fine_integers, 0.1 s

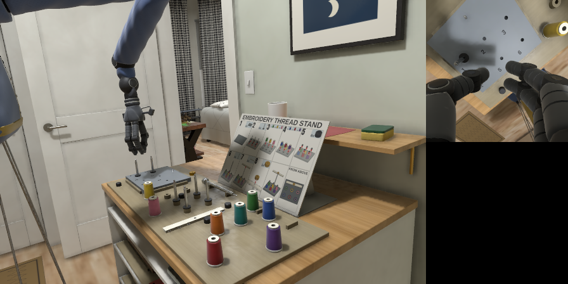R 560 112 160, 2 -13 -99, -60 -79 9, 24, tips 0 -24 177, 15 23 178, -15 22 178. Camera 344 -1099 422, 40 89 -21, 90 -42 -8
56020,11193,15988,28670,-9532,936,2383,0,-2380,17692,1517,2262,17803,-1517,2244,17774

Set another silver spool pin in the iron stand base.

58174,6072,15976,28634,-9527,862,2344,0,-2389,17690,1517,2269,17803,-1517,2195,17765
